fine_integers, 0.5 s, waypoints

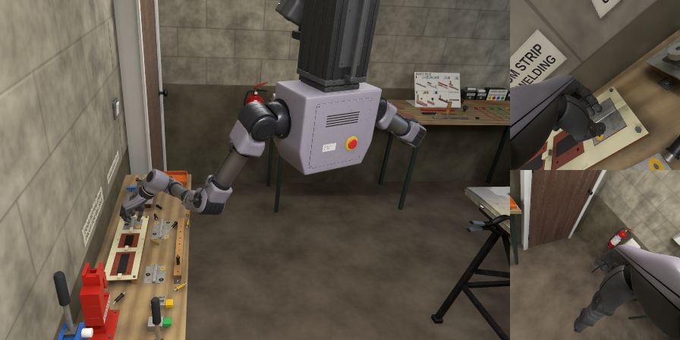R 454 -396 1216, 0 0 -100, 100 0 0, 96, tips 15 -12 123, 26 105 124, 5 106 125, -16 106 122, -40 102 103. L 481 543 905, 1 2 -100, -37 -93 -2, 22, tips 15 -27 124, 22 -64 126, 5 -64 125, -12 -42 57, -28 -40 52. Base. Camera -965 788 1892, 77 -43 -46, -46 -88 5
45416,-39570,121623,-22214,-22210,2,9600,1500,-1204,12307,2592,10542,12444,500,10633,12532,-1610,10618,12174,-3972,10202,10319,48132,54260,90519,-30636,5793,-55,2156,1505,-2709,12429,2193,-6365,12570,500,-6365,12550,-1167,-4215,5745,-2764,-3977,5237,0,0,0

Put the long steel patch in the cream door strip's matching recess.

45422,-39587,121634,-22219,-22212,4,9600,1499,-1202,12307,2591,10540,12445,500,10631,12533,-1610,10615,12175,-3972,10200,10319,43613,44816,90647,-30815,5685,-42,3062,1510,-2380,12425,2265,-6976,12571,500,-6970,12552,-1134,-3997,6591,-2742,-3803,5942,-2,0,-1
